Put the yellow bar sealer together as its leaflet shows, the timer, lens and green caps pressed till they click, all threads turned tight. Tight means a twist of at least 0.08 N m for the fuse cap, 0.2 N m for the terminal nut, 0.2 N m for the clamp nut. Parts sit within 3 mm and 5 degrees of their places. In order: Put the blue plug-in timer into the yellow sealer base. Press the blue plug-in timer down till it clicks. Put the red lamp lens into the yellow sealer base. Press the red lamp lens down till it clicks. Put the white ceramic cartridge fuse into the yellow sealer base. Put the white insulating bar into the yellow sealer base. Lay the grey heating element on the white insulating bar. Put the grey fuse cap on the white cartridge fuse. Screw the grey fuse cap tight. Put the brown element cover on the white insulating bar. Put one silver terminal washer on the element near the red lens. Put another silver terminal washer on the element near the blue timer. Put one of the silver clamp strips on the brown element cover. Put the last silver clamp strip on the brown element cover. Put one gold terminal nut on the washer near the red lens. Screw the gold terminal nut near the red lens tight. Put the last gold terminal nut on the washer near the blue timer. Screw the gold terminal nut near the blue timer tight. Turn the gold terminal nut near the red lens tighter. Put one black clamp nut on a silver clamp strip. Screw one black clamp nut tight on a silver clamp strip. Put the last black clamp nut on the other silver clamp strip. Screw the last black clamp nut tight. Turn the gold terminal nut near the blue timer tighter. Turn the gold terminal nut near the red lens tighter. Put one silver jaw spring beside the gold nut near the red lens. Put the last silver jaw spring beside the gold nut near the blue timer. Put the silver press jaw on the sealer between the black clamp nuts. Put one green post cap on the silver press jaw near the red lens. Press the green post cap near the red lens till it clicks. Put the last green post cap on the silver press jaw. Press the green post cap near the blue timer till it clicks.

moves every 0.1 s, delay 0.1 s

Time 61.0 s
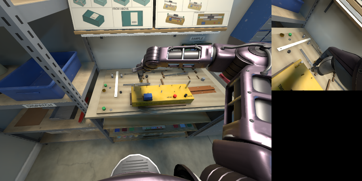C549 R513588348499600501468499595000t513530605i514544606m505538553r491536547l482535543e584535296

R556507486499500499500e542508466
R556507486e539507463
R556507487
R556506487
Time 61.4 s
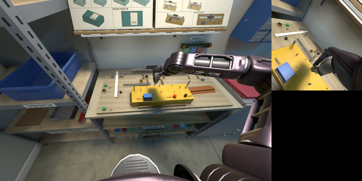C549 R536591343500600500468500595000t513530605i514544606m505538553r491536547l482535543e600539281

R556506487
R556506487
R555507487
R554508487
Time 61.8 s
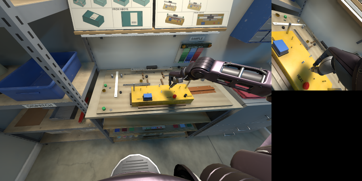C549 R558593338500600500468500595000t513530605i514544606m505538553r491536547l482535543e611545264

R552509487
R543511490
R530516493
R516516496
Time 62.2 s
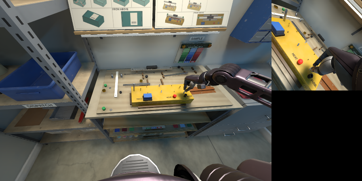C549 R577597334500600500468500595000t513530605i514544606m505538553r491536547l482535543e615550252

Ri501495497r500501500
R500502500
hold
hold
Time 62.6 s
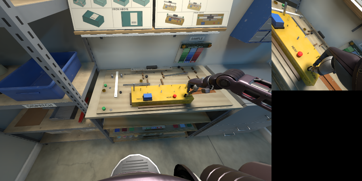C549 R580601333500600500468500595000t513530605i514544606m505538553r491536547l482535542e615551251

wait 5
Rt502512496i501496498
hold
R498500501
hold
hold
